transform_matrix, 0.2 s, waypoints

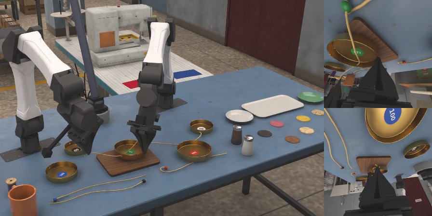R 306 -207 75, -11 54 -83, -98 -17 2, 0. L 348 -17 33, 23 -41 -88, 88 47 1, 2. Camera 1367 -749 782, -71 56 -43, 61 79 1
right matrix: 0.130 -0.985 -0.115 0.306 -0.825 -0.171 0.539 -0.207 -0.550 0.025 -0.834 0.075; gripper: 0.000
left matrix: -0.412 0.883 0.225 0.348 0.781 0.469 -0.411 -0.017 -0.469 0.007 -0.883 0.033; gripper: 0.002

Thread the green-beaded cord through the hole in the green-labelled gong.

right matrix: -0.039 -0.999 0.010 0.294 -0.866 0.039 0.499 -0.242 -0.499 0.011 -0.867 0.080
left matrix: -0.411 0.883 0.225 0.348 0.782 0.469 -0.410 -0.017 -0.468 0.007 -0.884 0.033; gripper: 0.000
